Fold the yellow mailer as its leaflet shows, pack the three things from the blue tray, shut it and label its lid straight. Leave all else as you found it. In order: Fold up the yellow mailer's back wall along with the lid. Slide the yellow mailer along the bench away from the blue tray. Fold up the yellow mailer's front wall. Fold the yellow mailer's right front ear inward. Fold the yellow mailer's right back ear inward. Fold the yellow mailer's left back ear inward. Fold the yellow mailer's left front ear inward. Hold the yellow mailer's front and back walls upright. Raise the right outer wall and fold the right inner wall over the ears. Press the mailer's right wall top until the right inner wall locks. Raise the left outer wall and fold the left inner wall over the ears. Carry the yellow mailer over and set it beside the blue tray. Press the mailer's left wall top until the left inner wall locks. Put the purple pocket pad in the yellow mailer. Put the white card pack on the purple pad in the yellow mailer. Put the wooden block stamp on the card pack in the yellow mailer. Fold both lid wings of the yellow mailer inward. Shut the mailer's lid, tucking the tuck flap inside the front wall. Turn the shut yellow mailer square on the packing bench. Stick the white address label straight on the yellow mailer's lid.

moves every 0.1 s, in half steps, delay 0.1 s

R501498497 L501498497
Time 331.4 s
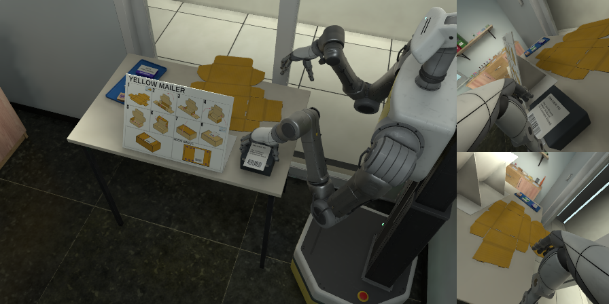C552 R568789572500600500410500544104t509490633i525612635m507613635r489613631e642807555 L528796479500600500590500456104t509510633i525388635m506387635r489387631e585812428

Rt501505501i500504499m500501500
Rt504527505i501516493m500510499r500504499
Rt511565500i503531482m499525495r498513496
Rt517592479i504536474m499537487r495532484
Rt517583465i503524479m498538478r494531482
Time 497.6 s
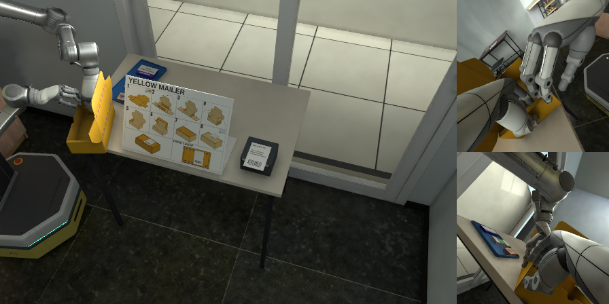C552 R340809555564577509576436511037t514525635i525576636m507579637r489577632e248809473 L358815555508599510509489599005t518456632i526434637m505435636r488437632e308772643

R484464498m499492498 L498496500498498502500i500499500r500499500
R483458490499494506500m500501499 Lt500500499m500499500r500499500
R490468481497488510500m500509500 Li500498500m500498500r500498500
R500480468492482513500m500509500 L496500498496498502500t499505500i500495499m500495499r500494500
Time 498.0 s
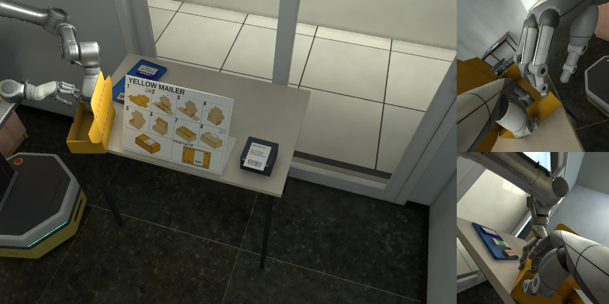C552 R338804554560579510578439513039t514521634i525581636m506571636r489581632e248809474 L358815555506599508508491599008t517458632i526433637m505434637r488436632e308772643

R507484455490476517500m500506500 L496506498491494505500t498512502i499494499m500493499r500492500
R508482449490472521500e555478424 L494512497489494509500t497514502i499493499m501492499r500490499
R506482448490470521500m500501500e566470417 L492512497489494509500t498513501i499493499m501491499r500490499
R506482448490470521500e568464415 L494490497493494505500t498512501i499492500m501490500r500490500
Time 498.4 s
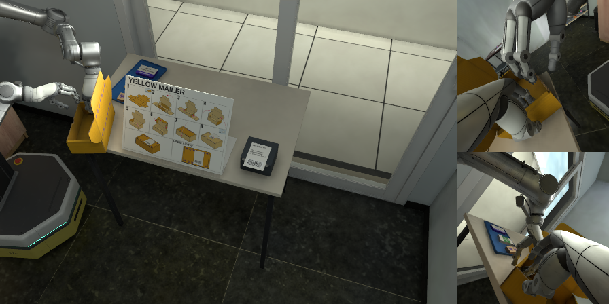C552 R338800546548587514581450530044t514520634i525581636m507580636r489582632e255807462 L358816554502600503505497600026t515469634i526426636m506427636r488428632e305774644

R506482448490470521500e570456415 L496462498498496502500t498511500i499490500m500490500r500490500
R506482448490470521500 L498436502500496500500t498511500i500490500m500490500r500490500
R508484449489470523500 L497420506500496500500t498511500i500489500m500490500r500489500
R508482451488470521500 L498424518t498510500i500490500m500490500r501490500
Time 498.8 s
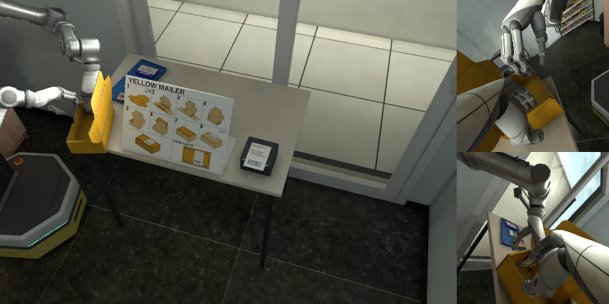C552 R339797535531594515578466552044t514520634i525581636m507581636r489582632e269798443 L357810554500600500502500600052t513483634i525415635m506414635r488414631e306772646

R510480451488468517500 L500440536500498500500i500494500m500494500
R512478451490466513500 L501458561r500497500
R515476451491464507500 L501468583
R519474454492464499500 L506478593
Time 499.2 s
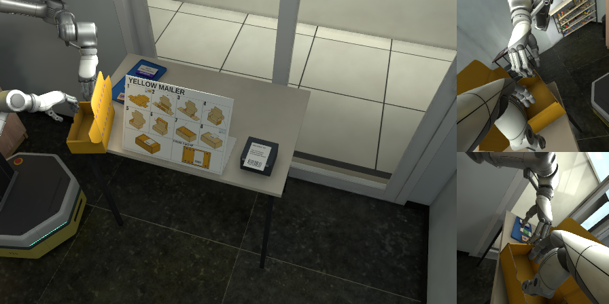C552 R341794524516598513567480572044t514520634i525581636m507581636r489582632e282781425 L357797562501600500500500600071t512492634i525405636m506405635r489405631e306765653

R521474458492464495500 L516484594500502500500
R523474458495464493500 L532490588498508496500e484474532
R523474458495464491500 L549498580499514492500e498482514
R523474458495464491500 L564504572499516490500
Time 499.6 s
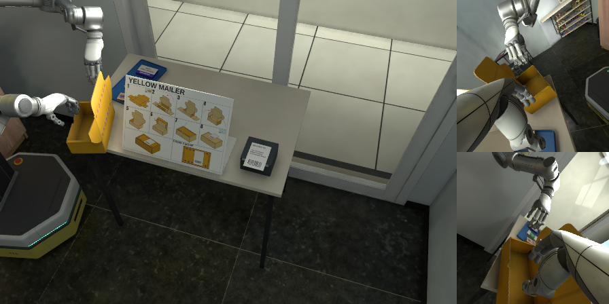C552 R345788515515598511544484588044t514520634i525581636m507581636r489582632e287762411 L361793582502600499503501600071t511493634i525405636m506405635r488404631e300758664

R523474458495464491500 L573508568499518488500
R521474458495464491500 L577510567499520488500
R521474458493464489500 L577510567499522488500
R521474458493464489500 L577510567500522486500
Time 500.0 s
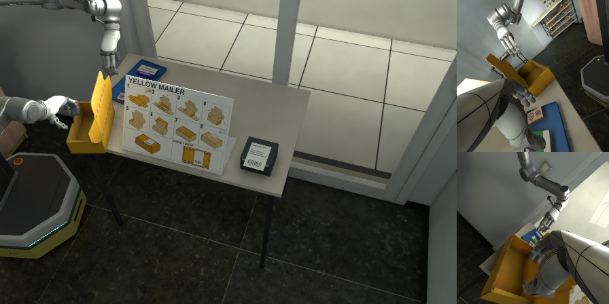C552 R351783506519597511517485597044t514520634i525581636m507581636r489582632e290745403 L377795597510599496517502599072t511493634i525405636m506405635r488404631e304755664

R523474458495464491500 L577510567500520486500
R520476464495466493500 L574510563500518486500
R513480471495472493500 L566510556499516488500
R506486481496482496500 L548518542501514490500
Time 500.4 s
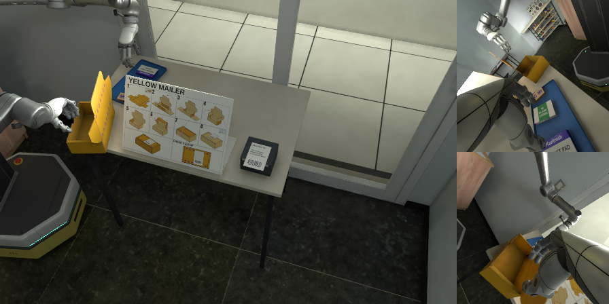C552 R356777497523596513490489599044t514520634i525581636m507581636r489582632e292733401 L395797611518598492532502595072t511493634i525405636m506405635r488404631e313751657

L529528527503508492500
L515540514502504496500
L504548504
L498540500502500498500
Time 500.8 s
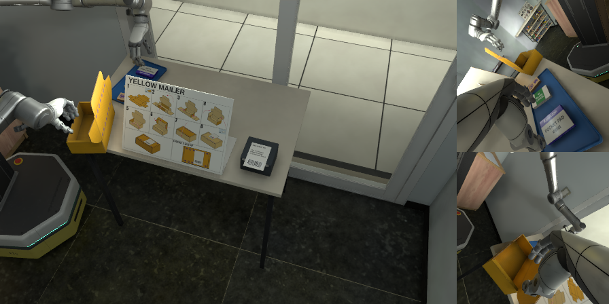C552 R357776495524596514482491598044t514520634i525581636m507581636r489582632e292731400 L403803618522597490539501592072t511493634i525405636m506405635r488404631e319750651

hold
R498498500
R498498500
hold
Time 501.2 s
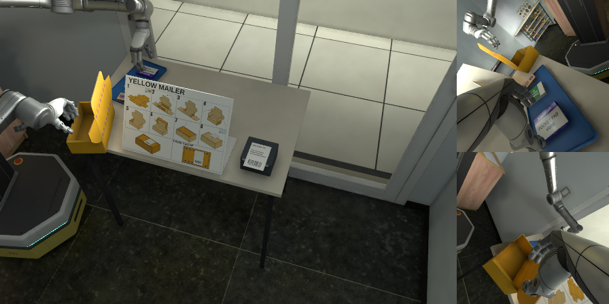C552 R357776495524596513482491598044t514520634i525581636m507581636r489582632e292731400 L403809618522597490539500592072t511493634i525405636m506405635r488404631e319752650

L498498500
hold
R498500500
hold
R498500500
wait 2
L500510500501502508500t500499500
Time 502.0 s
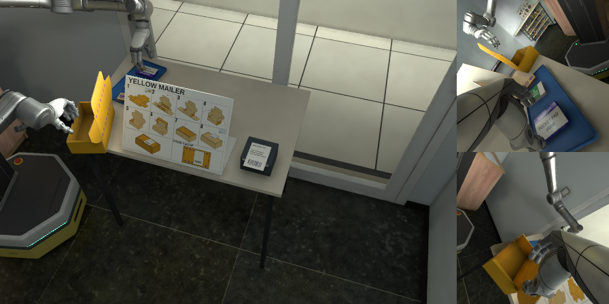C552 R357776495524596513482491598044t514520634i525581636m507581636r489582632e293732401 L403809618522597491539500592072t511493634i525405636m506405635r488404631e319752650

L502524500502502516500t500500499
L500534498504502515500t500500499
L498536498503500510500t500501500
L496538500
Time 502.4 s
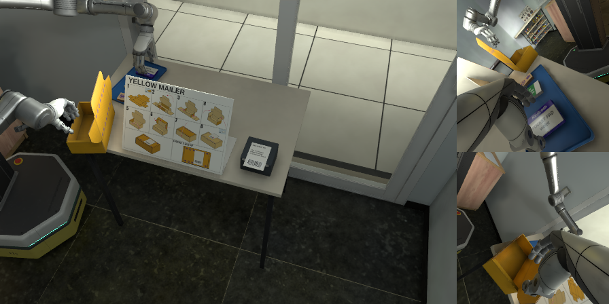C552 R357776495524596513482491598044t514520634i525581636m507581636r489582632e293732401 L403815618513599492540502592071t512493633i525405636m506405635r488404631e324750643

L496536500502500500500
L496520500
L496504500
hold
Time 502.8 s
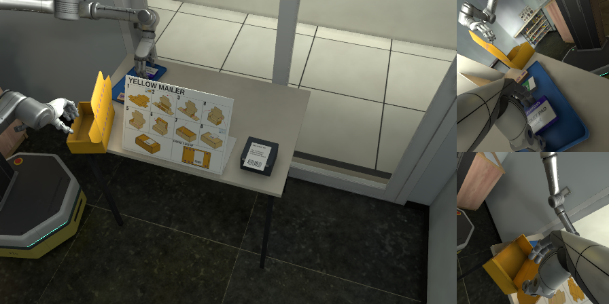C552 R357776495524596513482491598044t514520634i525581636m507581636r489582632e292732401 L403821618512599492540502592072t511493634i525405636m506405635r488404631e327751637

hold
Lt500498500i500501500m500502500r500502500
Lt501495500i500505500m500505500r500505500
Lm500505500
Lt501495500i500505500m500505500r500505500
Lt501495500i500505500m500505500r500505500
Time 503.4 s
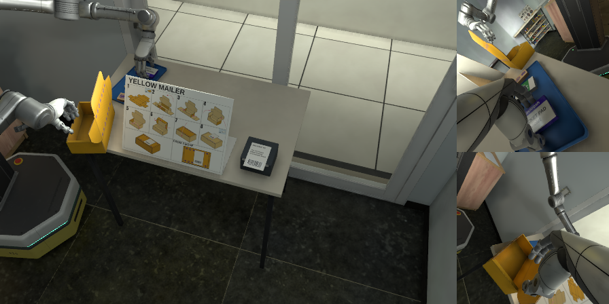C552 R357776495524596513482491598044t514520634i525581636m507581636r489582632e292732401 L403821618512599493540502592063t512489634i525410635m506410635r488409631e327751637

Li500505500m500505500r500505500
Lt501496500i500505500m500505500r500505500
Lt500501500i500505500m500501500r500505500
Lt500494500i500502500m500501500r500504500
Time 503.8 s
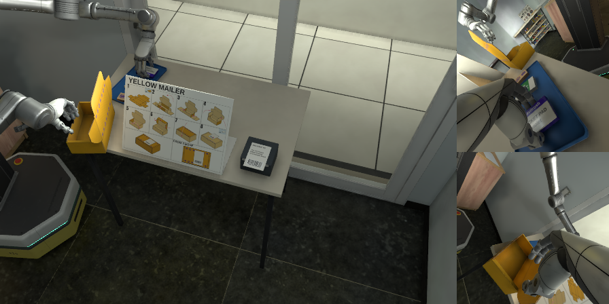C552 R357776495524596513482491598044t514520634i525581636m507581636r489582632e292732401 L403821618512599493540502592056t513486634i525414636m506414636r489415631e327751637

Lt501487499i499505499m500503499
Lt501480498i499507499m500505499
Lt501482498i499508499r500503499
Lt501481497i500510499m500506499
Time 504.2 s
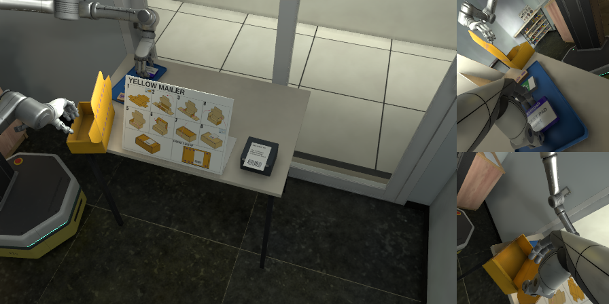C552 R357776495524596513482491598044t514520634i525581636m507581636r489582632e293732401 L403821618512599493540502592053t513484634i525415635m506415635r488417631e327751637

Lt501482497
Lt501482497r500502500
L496494500t501482498m500507499
L496472500t501482498
L496446500t501482498
L496420498t501482497
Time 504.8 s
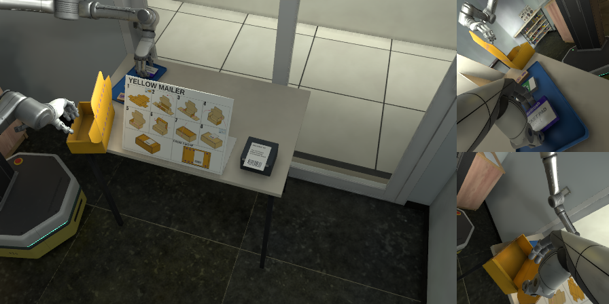C552 R357776495524596513482491598044t514520634i525581636m507581636r489582632e292732401 L403819618512599493540502592053t513484634i525415635m507415636r488417631e326751639

L494408495t501482497e497468530
L485420488500498502500t501482497
L476442479498494502500t501482497
L462464464498490500500t501482497
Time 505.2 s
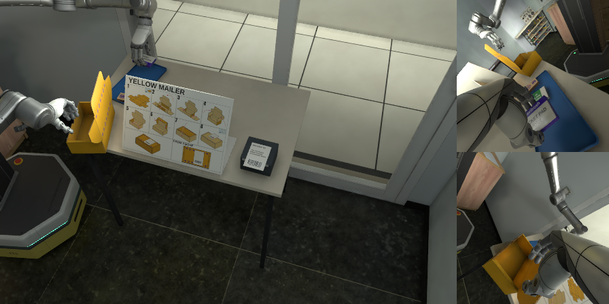C552 R357776495524596513482491598044t514520634i525581636m507581636r489582632e292731401 L402802617512599493539501592053t513484634i525415635m507415636r488418631e323746647

L447478450500486500500t501482497
L430490438500482500500t501482497
L422496427498480500500t501482497
L420496425496480500500t501482497
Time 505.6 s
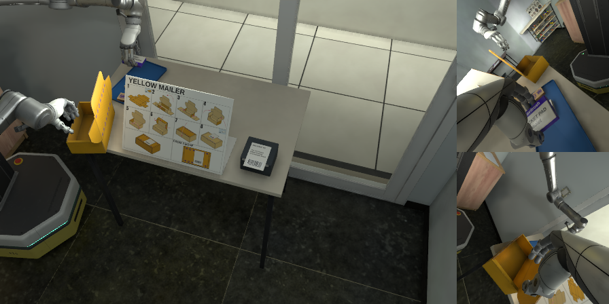C552 R357776495524596513482491598044t514520634i525581636m507581636r489582632e292732401 L392797607513599495529501596053t513484634i525415635m507415636r488418631e313751657

L420498423498480502500t501482497
L420498423498480502500t501482497
L422498423498480500500t501482497
L426498419498482500500t501482497
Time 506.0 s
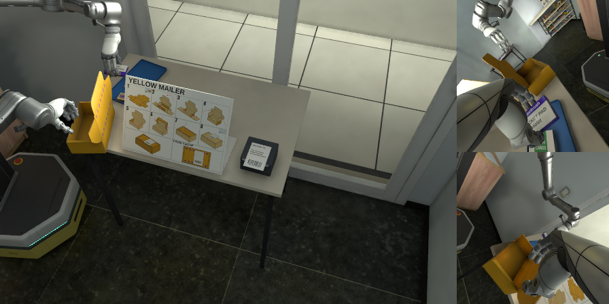C552 R357776495524596513482491598044t514520634i525581636m507581636r489582632e293732401 L375797591513599497515501599053t513484634i525415635m507415636r488418631e302758663

L433498412498484500500t501482497
L448500404498488502500t501482497
L465498399498492502500t501482497
L481498395498496500500t501482498
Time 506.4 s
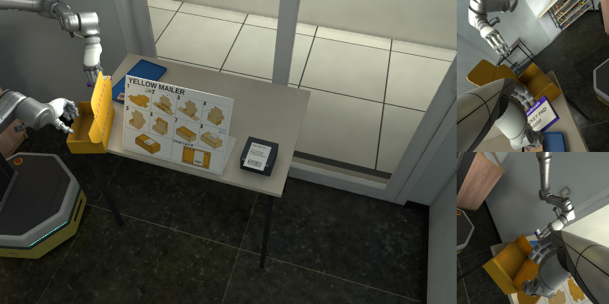C552 R357776495524596513482491598044t514520634i525581636m507581636r489582632e293732401 L361797572514599498502502600053t513484634i525415635m507415636r488418631e299765660

L490500392t501482498
L496500393t501482498
L498500395t501482497i499510499
L497502403t501482497
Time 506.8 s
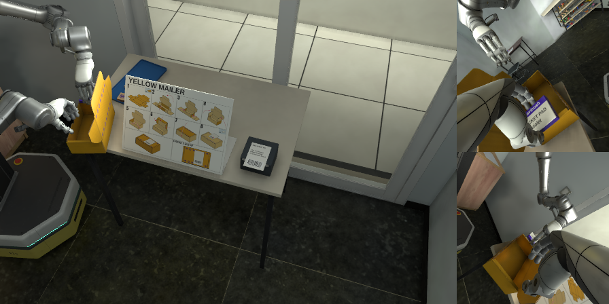C552 R357776495524596513482491598044t514520634i525581636m507581636r489582632e293732401 L359797546513599498500502600053t513484634i525415635m507415636r488418631e310772640

L497508415t501482497e525520424
L497522437t501482497
L496538459t501482497
L498560482t501482497
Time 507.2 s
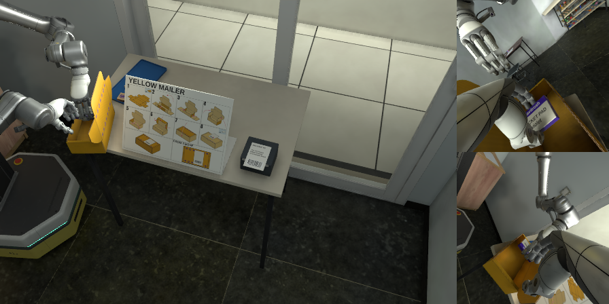C552 R357776495524596513482491598044t514520634i525581636m507581636r489582632e293731401 L359801529513599498501502600053t513484634i525415636m507415636r488418631e313776627

R498498504 L499578494t501482497
L498576502t501482497r501502500
L498564504t501482497
L498544502t501482498
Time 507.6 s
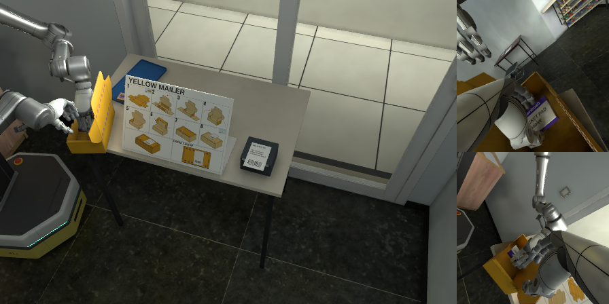C552 R357776495524596513482491598044t514520634i525581636m507581636r489582632e293732401 L359814528513599498500502600053t513484634i525415636m507415636r489418631e309781626

L498528502t501482498
L498514502t501482498
Lt501482497
Lt501481497r500501501
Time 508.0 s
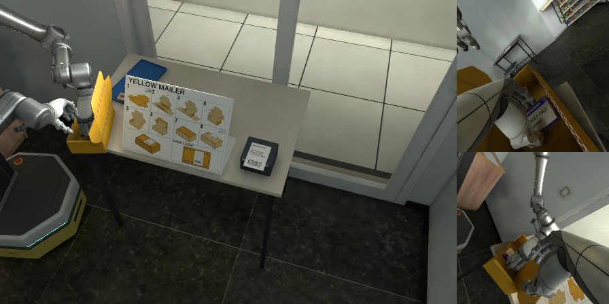C552 R357776495524596513482491598044t514520634i525581636m507581636r489582632e293732401 L359821527514599497501503600053t513485634i525415636m507415636r489418631e306783626

Lt501481497
Lt501486498i499507499m500505498
Lt500495500i500502500m500502500r500501500
L500498504t500501500i500499500m500499500r500499500
hold
L500496502i500499500m500499500r500498500
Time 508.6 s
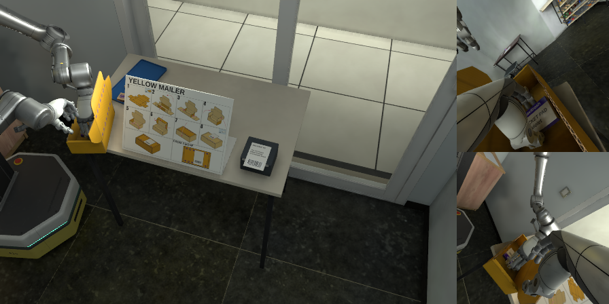C552 R357776495524596513482491598044t514520634i525581636m507581636r489582632e293732401 L359821528514599497501503600056t513486634i525414636m507414636r489418631e306783626

L498494502t500501500i500499500m500499500
L498490502t500503500i500497500m500497500r500496500
L498468502t499506500i500494500m500494500r500491500
L498440502i500494500m500494500r500490500
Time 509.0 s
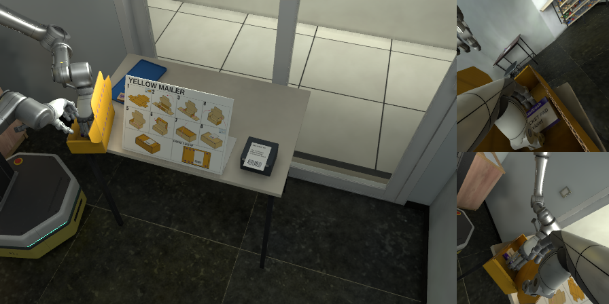C552 R357776495524596513482491598044t514520634i525581636m507581636r489582632e293732401 L359820528514599497501503600061t512488634i525412636m507411636r489414631e307783626

L498418504
L499412508t500501500e532470504
L499424524502504500500e525470515
L498444540502506502500t500499500
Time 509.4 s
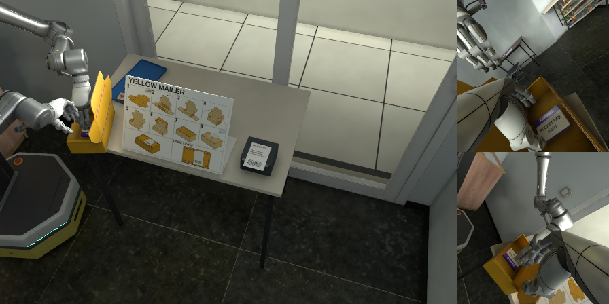C552 R357776495524596514482491598044t514520634i525581636m507581636r489582632e293732401 L359803529514599498501502600070t512492634i525407636m507406636r489406631e312778627

L495468566500510502500
L494482588500514502500
L496492604500516502500
L496496612502518502500
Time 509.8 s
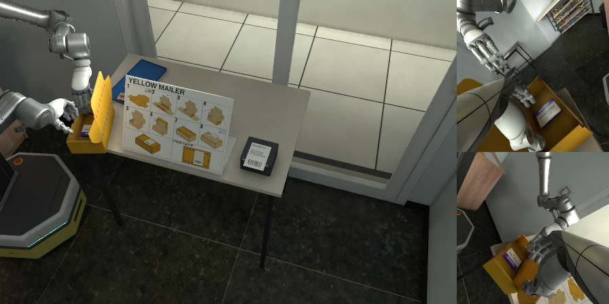C552 R357776495524596514482491598044t514520634i525581636m507581636r489582632e293732401 L358796544513599497509502600069t512492634i525407636m507406636r489406631e312772638

L496496612502518502500
L498496610502518504500e468466567
L507498601502518504500
L520502589502518502500
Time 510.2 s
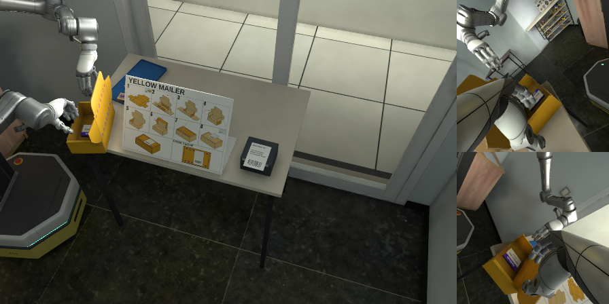C552 R357776495524596513482491598044t514520634i525581636m507581636r489582632e293732401 L358796567512599496523502597069t512492634i525407636m507406636r489406631e305764656

L546504574502520502500
L568504560502520502500
L585506552502522502500
L593506549504522502500
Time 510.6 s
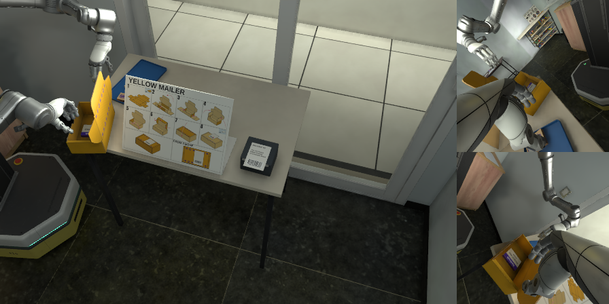C552 R357776495524596513482491598044t514520634i525581636m507581636r489582632e293732401 L369797582509599494537502593069t512492634i525407636m507406636r489406631e306757659

L592506544504520502500
L582508539502518502500
L561520529502514500500
L538534518504508498500
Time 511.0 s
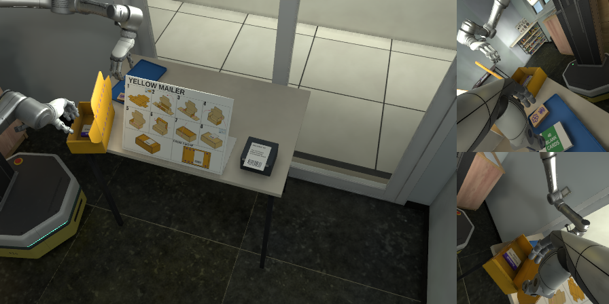C552 R357776495524596513482491598044t514520634i525581636m507581636r489582632e293732401 L388799591506600493550503586069t512492634i525407636m507406636r489406631e319751649

L521548508504504498500
L512552503
L504534500
L498510500500500498500
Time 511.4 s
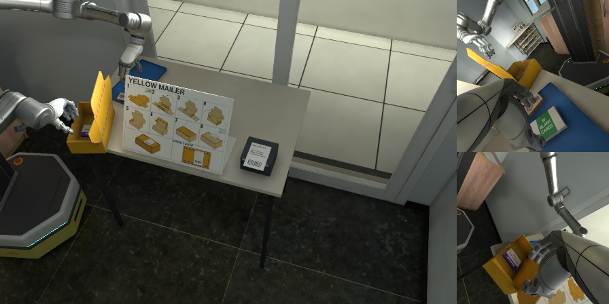C552 R357776495524596513482491598044t514520634i525581636m507581636r489582632e293731401 L393809593506600494553502585069t512492634i525407636m507406636r489406631e324752641

hold
hold
hold
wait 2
L500500502
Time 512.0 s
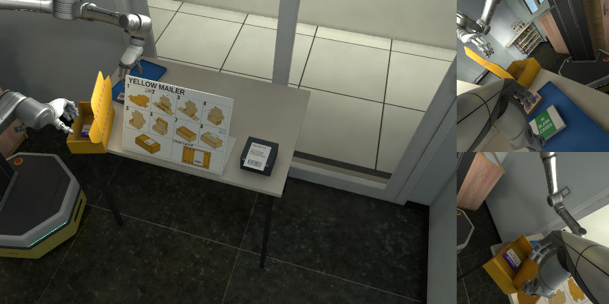C552 R357776495524596513482491598044t514520634i525581636m507581636r489582632e293732401 L393809593506600494553501585069t512492634i525407636m507406636r489406631e324753641

hold
L498498500
hold
hold
L500514500
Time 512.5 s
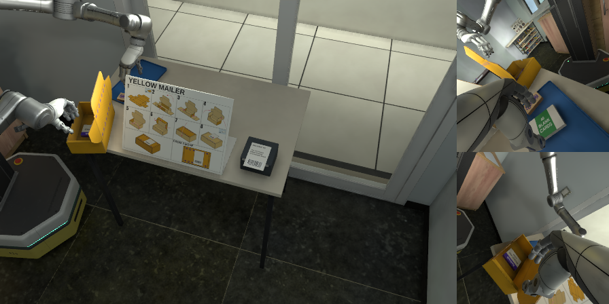C552 R357776495524596513482491598044t514520634i525581636m507581636r489582632e293732401 L393810593506600494553501585069t512492634i525407636m507406636r489406631e324753641

L502530498
L502536498
L500534500500498498500
L498532500
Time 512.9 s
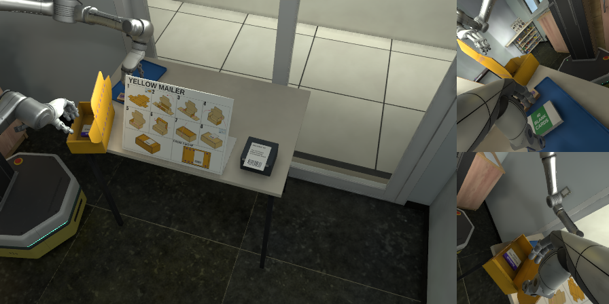C552 R357776495524596513482491598044t514520634i525581636m507581636r489582632e293732401 L394816593506600494553502585069t512492634i525407636m507406636r489406631e324755638

L496528502
L496516500
hold
L498498500
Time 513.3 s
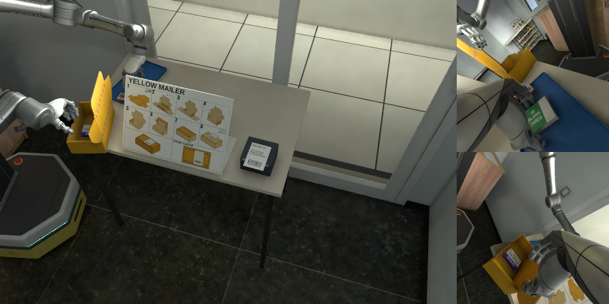C552 R357776495524596513482491598044t514520634i525581636m507581636r489582632e293732401 L394821593507600494552501585069t512492634i525407636m507406636r489406631e324757637

hold
Lt500499500i499501500m500502500r499502501
Lt501496500i499504500m500505500r499506501
Li500504500m500505499
Lt501496500i500504500m500506499r500505500
Lt501496500i500504500m500505500r500505500
